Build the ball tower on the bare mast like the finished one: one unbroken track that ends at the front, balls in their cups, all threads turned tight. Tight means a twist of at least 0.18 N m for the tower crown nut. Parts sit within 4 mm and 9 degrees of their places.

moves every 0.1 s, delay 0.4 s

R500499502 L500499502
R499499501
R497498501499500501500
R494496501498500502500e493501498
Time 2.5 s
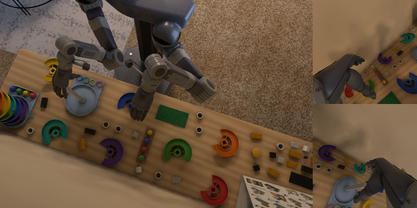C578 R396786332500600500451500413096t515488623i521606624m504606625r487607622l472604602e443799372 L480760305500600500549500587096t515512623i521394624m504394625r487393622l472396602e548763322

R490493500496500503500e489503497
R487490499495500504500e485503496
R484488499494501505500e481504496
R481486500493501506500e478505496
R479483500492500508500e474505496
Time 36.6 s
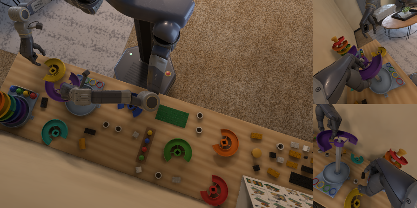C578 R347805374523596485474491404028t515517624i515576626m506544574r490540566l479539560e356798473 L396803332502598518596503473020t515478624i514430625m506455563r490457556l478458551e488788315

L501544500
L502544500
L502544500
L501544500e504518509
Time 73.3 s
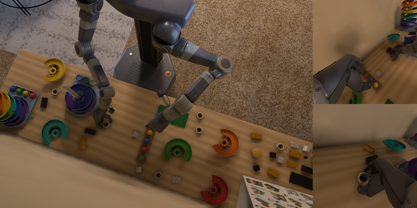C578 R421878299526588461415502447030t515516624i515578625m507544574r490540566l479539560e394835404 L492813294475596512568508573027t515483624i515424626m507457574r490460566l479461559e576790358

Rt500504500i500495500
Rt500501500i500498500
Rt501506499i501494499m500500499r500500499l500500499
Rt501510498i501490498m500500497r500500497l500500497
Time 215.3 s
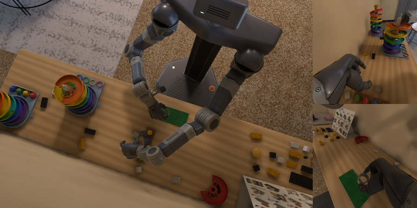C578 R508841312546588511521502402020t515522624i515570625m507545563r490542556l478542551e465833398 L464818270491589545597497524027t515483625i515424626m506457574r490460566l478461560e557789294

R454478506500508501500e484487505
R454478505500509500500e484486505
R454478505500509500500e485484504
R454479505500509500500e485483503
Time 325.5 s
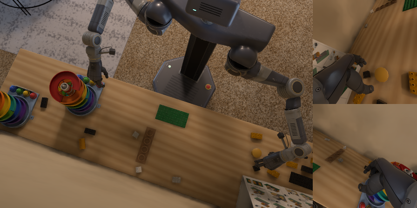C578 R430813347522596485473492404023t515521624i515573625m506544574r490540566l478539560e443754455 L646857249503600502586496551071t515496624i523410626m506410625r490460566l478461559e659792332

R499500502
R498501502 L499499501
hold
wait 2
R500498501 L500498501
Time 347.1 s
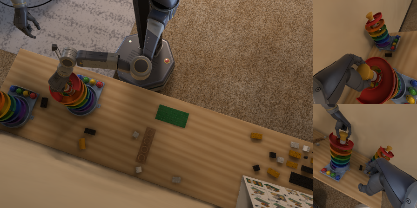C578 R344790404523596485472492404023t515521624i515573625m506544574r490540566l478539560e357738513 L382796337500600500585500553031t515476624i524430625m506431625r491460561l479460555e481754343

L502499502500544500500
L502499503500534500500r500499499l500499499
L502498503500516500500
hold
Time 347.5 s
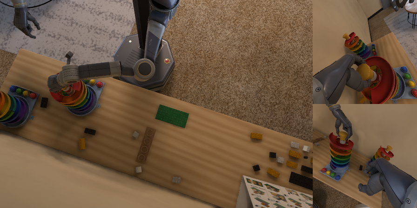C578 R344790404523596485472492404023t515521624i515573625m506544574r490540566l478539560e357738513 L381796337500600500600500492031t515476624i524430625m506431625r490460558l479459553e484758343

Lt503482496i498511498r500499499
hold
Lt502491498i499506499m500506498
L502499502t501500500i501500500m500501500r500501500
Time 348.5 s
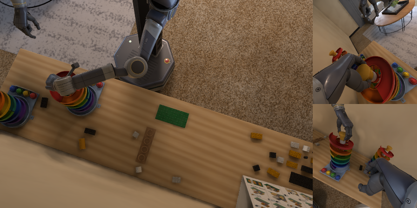C578 R344790404523596485472492404023t515521624i515573625m506544574r490540566l478539560e357738513 L381796337500600500590501455034t514479624i525429625m506430625r490459556l478458551e476758346

L501499500500458500500r500500506l501503504
L501499501500457500500l501502504
L501499501500455500500r500501504
L501499500500453500500l500500502
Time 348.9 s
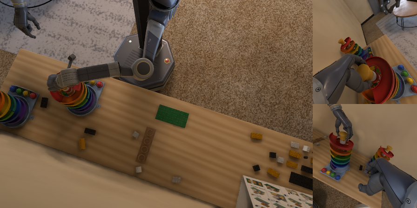C578 R344790405523596485472492404023t515521624i515573625m506544574r490540566l478539560e357738513 L382796337500600500600500493044t514483624i524424625m506424625r490460558l478459552e483758343

L501499501500451501500r500500502l500500502
L501499500500449500500e458490519
L501499500500447500500
L501499501500448500500
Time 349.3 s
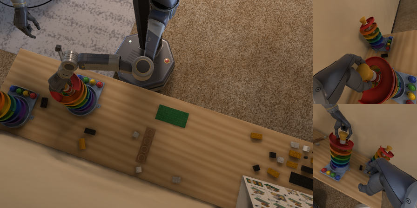C578 R344790404523596485472492404023t515521624i515573625m506544574r490540566l478539560e357738513 L382797337501600500583499556046t515484625i524423625m506422625r490460564l479461557e482753343

L502499502500451500500e454497535
L503500502500457499500
L503500501500474499500
L503500501
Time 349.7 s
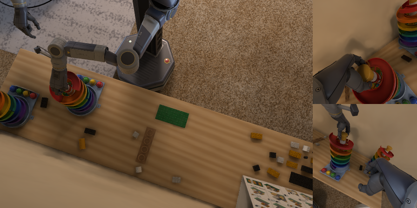C578 R344790404523596485472492404023t515521624i515573625m506544574r490540566l478539560e357738513 L381796337500600500531500595046t515484625i524423625m506422625r490460566l479461559e466750351

L503499500500499500500
hold
Lt500495500i500504500m500504500
Lt500494500i500505500m500505500
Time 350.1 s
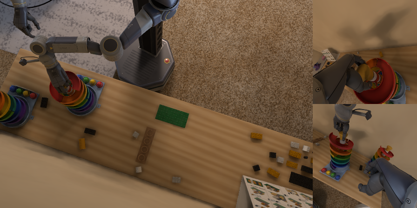C578 R344790405523596485472492404023t515521624i515573625m506544574r490540566l478539560e357738513 L381796337500600500464500593046t515484625i524423625m506422625r490460566l479461559e450749364

L500499501i500505500m500505500
L501499500500501500500t500500499i500505500m500505500
L502499500500502500500i500505500m500505500
L502500500500503501500t500502500i500499500m500505500
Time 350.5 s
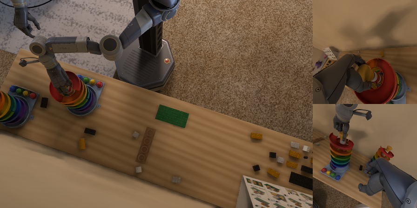C578 R345790404523596485472492404023t515521624i515573625m506544574r490540566l478539560e357738513 L382796337500600500461500592045t515483625i524423625m506423625r490460566l479461559e450749364

L502500501500507501500i500499500m500505500
L502499501500523500500t501492499i500504499m500502499r500500499e519499480
L501500501500539500500t501486498i499508499m500504498r500500497l501500498
L501500501501547500500t501489498i499507499
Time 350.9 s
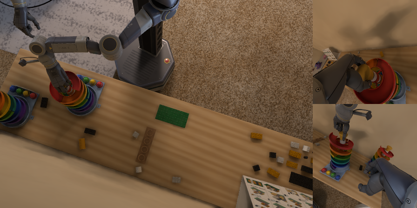C578 R344790405523596485472492404023t515521624i515573625m506544574r490540566l478539560e357738513 L381796337500600500462500593037t515481624i524428626m506429625r490460566l479461559e450749364

L501500500501551500500t500490499i499507499m500506498r500500497l501500497e544503471
L501500501500552500500t501488498i499508498m500507498r500500497l501500497
L502500501500551500500t501487497i499508498m500507497e541507481
L501500501501549500500t501485497i499510498m500508497r500500497l500500498
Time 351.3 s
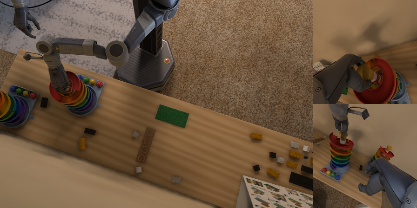C578 R344790405523596485472492404023t515521624i515573625m506544574r490540566l478539560e357738513 L381796337500600500496500600033t515479624i524430625m506431625r490460565l479461559e459749355

L501499501501546500500t501483496i499511497m500510496r500500497l500500498e525507492
L502499501501543500500t500485497i499510498m500509497l500500498
L502499502501542500500t501484497i499511498r499499497l500499498
L502499502501542500500t501483496m500510497
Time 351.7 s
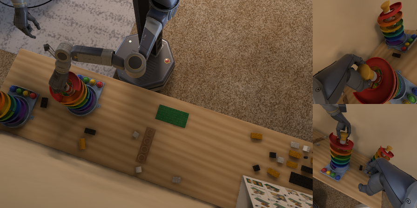C578 R344790404523596485472492404023t515521624i515573625m506544574r490540566l478539560e357738513 L381797337501600499567500574032t515478624i524430625m506431625r491460561l480461555e478751344

L502499502500543500500l500499499
L502499502500543500500i498511497r500499499l500499499e473500509
L502499502500534500500
L502499502500517500500
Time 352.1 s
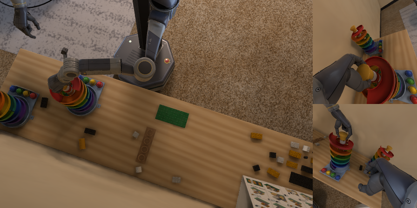C578 R344790404523596485472492404023t515521624i515573625m506544574r490540566l478539560e357738513 L381797337500600500599500516031t515477624i524430625m506431625r491460558l479461553e485756342

Lr500498499l500499499
hold
hold
Lt501491499i500505499m500505499
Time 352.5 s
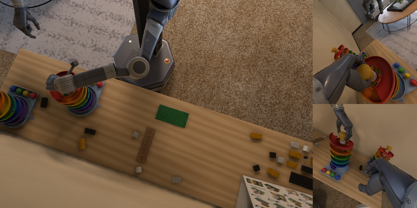C578 R344790404523596485472492404023t515521624i515573625m506544574r490540566l478539560e357738513 L381797337499600500591501458031t515478624i524431625m506432625r490459557l478459551e477758346

L503499502500498499500t501500500i500501500m500501500r500501501l500501501
L503499502500496499500t500502500i500499500m500499500
L502499501499492500500t500502500i500497500m500497500
L502499501499478500500t501503500i500496500m500496500
L503500500499464499500t501504500i500494500m500493500r500501502l501500501
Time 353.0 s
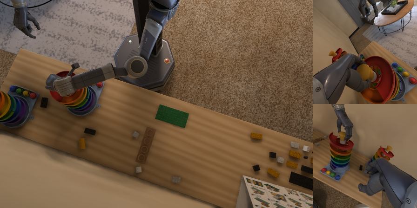C578 R344790404523596485472492404023t515521624i515573625m506544574r490540566l478539560e357738513 L381797337499600500589501454031t515478623i523431625m506432625r490457556l478458551e475758346

L502500500500458500500t501505500l500500503e519489492
L501499501500458501500t500502501i500497500r500501506l500501503e511488495
L501499501500458500500r500501504l501501506
L501499501500457500500i500499500l501501504
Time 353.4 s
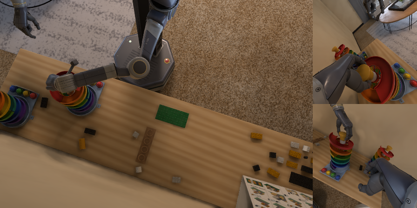C578 R344790404523596485472492404023t515521624i515573625m506544574r490540566l478539560e357738513 L381797337500600500595500470038t514481624i524427625m506429625r490458557l478459551e480758344

L501499501500455500500m501499500r500500502l501501504
L501499500500452500500r500500502l500500502
L501499500500449501500
L501499500500448500500r500500502l500500501e456492522
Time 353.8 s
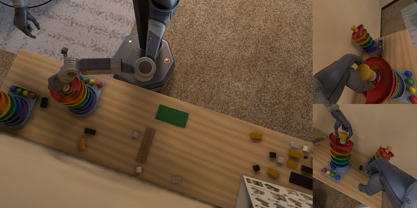C578 R344790404523596485472492404023t515521624i515573625m506544574r490540566l478539560e357738513 L382797337501600500594500533047t515485624i524423625m506423625r490460562l478460555e485754342

L501499500500448500500
L502499501500450500500
L502500502500453499500
L503500502500464499500e465498532
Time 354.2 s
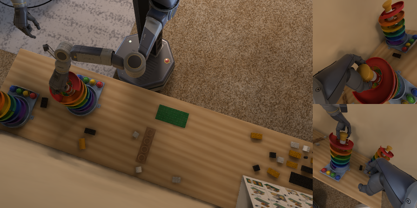C578 R344790404523596485472492404023t515521624i515573625m506544574r490540566l478539560e357738513 L381797337500600500549500587047t515484625i524422625m507422625r490460564l479461559e473750346

L503500502500483500500
hold
L503500500
hold
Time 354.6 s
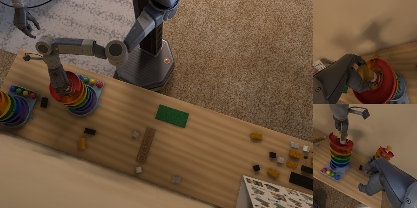C578 R344790404523596485472492404023t515521624i515573625m506544574r490540566l478539560e357738513 L381796337500600500476500597047t515484625i524422625m507422625r490460565l479461560e454748360

Lt500494500i500505500m500505500
L501500501500501500500
Lm500505500
L502499500500501500500t500495500i500505500m500505500
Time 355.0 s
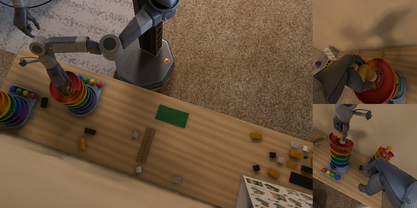C578 R344790404523596485472492404023t515521624i515573625m506544574r490540566l478539560e357738513 L381796337500600500461500592047t515484625i524422625m507422625r490460565l479461560e450748364

L502499500500502500500t501500500m500505500
L502499500500504500500t500501500i500501500m500505500
L502499500500514500500t500494499i500501500m500502499
L501500500500532500500t500484497i499505499m499504498r500500498l500500498
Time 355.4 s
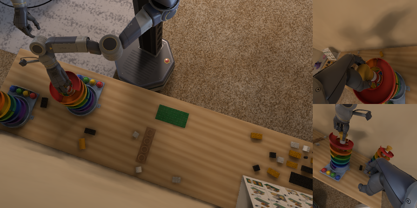C578 R344790405523596485472492404023t515521624i515573625m506544574r490540566l478539560e357738513 L381797337500600500462500593038t515480625i524427625m507427625r490460565l479461560e450748364

L502500500500544500500t501483496i499506499r500500497l501500497e539499467
L502499500501549501500m500506498
L502499499501551500500t501484497i499508499m500507498r500500497l501499497e544502473
L502499499501552500500t501483496i499509498m500508497r500500497
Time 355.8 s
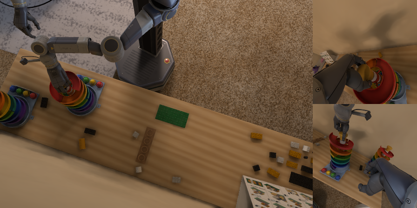C578 R344790404523596485472492404023t515521624i515573625m506544574r490540566l478539560e357738513 L381797337500600500473500596036t515481625i524429625m507430626r490460565l479461560e453748361

L502499500501551501500t500481495i499510497m500509497l500500498
L501499500501547501500t500480495i499511497m500510497r500500497l500500498e530506489
L501499500501544500500l500500498
L501499500500543500500r499499497l500499498
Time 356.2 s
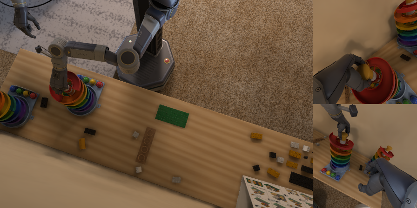C578 R344790405523596485472492404023t515521624i515573625m506544574r490540566l478539560e357738513 L381797337500600500534500594032t515477624i524429625m506430625r491460563l479461557e471749347

L501499500501542501500
L501499500501542500500e489512505
L501499501500543500500r500499499l500499498
L501499501500541500500
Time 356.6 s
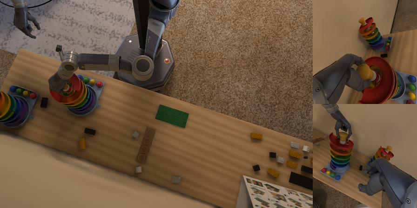C578 R344790404523596485472492404023t515521624i515573625m506544574r490540566l478539560e357738513 L382797337501600500592499539031t515476624i524429625m506430625r491460559l479460554e484752342

L501499502500526500500
L501499502500509500500r500498499
hold
hold
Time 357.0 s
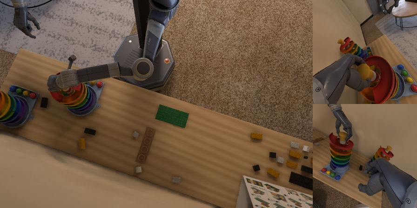C578 R344790404523596485472492404023t515521624i515573625m506544574r490540566l478539560e357738513 L382797337500600500597500476031t515476624i524429625m506430625r490459557l478459552e481758344

Lt501485497i499508499m500507498
L501499501499499499500t500495499i500503499m500503499
L501499501499497499500t500501500i500499500m500499500r500501500
L501499501500492500500t500502500i500498500m500498500
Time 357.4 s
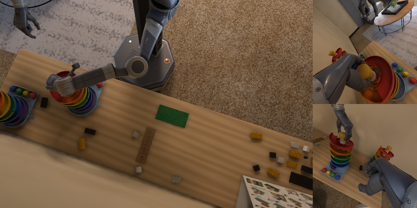C578 R344790404523596485472492404023t515521624i515573625m506544574r490540566l478539560e357738513 L382797337499600500589501454031t514476624i524430625m506430625r490457556l478459551e476758346

L502499501500478500500t501502500i500496500m500496500e516496492
L502499501500465499500t501503500i500495500m500495500
L502499501499460500500t501504500m500495500r500502503l500501503
L502499501499459500500i500497500r500501506
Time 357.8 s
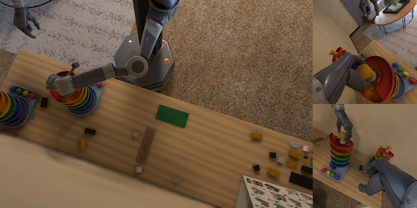C578 R344790404523596485472492404023t515521624i515573625m506544574r490540566l478539560e357738513 L381797337500600500591500457034t514479624i524429625m506429625r490457556l478459551e476758346

L502499501500459500500r500501505l501502506e501490499
L501499500501458501500l500501504
L500500501501457501500r500500502
L501500500500454500500r500500502l500500502e473486509
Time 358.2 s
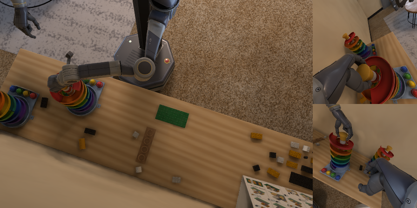C578 R344790404523596485472492404023t515521624i515573625m506544574r490540566l478539560e357738513 L382797337500600499600500508043t514482624i524424625m506424625r490459557l478459552e484756342

L501498500500450500500
L501498500500448500500r500500502l501500502
L501499501500448500500r500500502e453494527
L502500501500450499500
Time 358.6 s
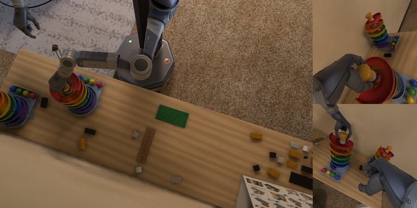C578 R344790404523596485472492404023t515521624i515573625m506544574r490540566l478539560e357738513 L381797337500600501575500566046t514484624i524423625m506423625r490459562l478461557e482751343

L502499501500454499500r500500502l500500501
L502500502500459500500
L503500502500475500500
L503500501
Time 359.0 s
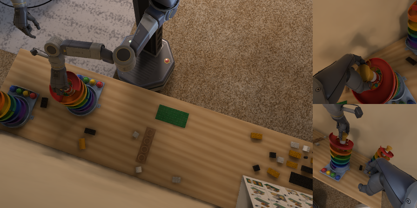C578 R344790404523596485472492404023t515521624i515573625m506544574r490540566l478539560e357738513 L381797337499600500507500600046t514484624i524423625m506423625r490459565l479461559e465747351

hold
hold
Lt501496500i499503500m500504500
L501500501500501500500t501495500i499504500m500505500
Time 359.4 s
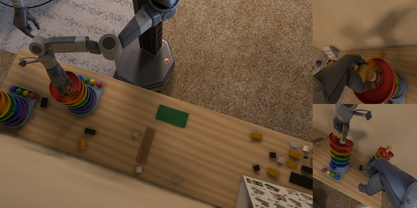C578 R344790405523596485472492404023t515521624i515573625m506544574r490540566l478539560e357738513 L381797337500600500460500591046t514484624i524423625m506423625r490459566l479461560e450748364

Li500504500
L502499501500502500500t500496500i500504500m500505500
L502499500500503500500i500504500m500505500
L502499500500507500500t500502500
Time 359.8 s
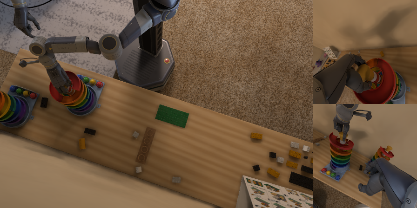C578 R344790404523596485472492404023t515521624i515573625m506544574r490540566l478539560e357738513 L381797337500600500460500592043t515482624i524424625m506425625r490459566l479461560e449748364

L502499500500522500500i500501500m500499500e519497480
L502499500500537500500t500493499i500502500m500503499r500500499l500500499
Re499500498 L502500501500546501500t501483497i499505499m500506498r500500497l500500497e541499467
L502500501501550501500t501477495i499508498m500510497l501500497
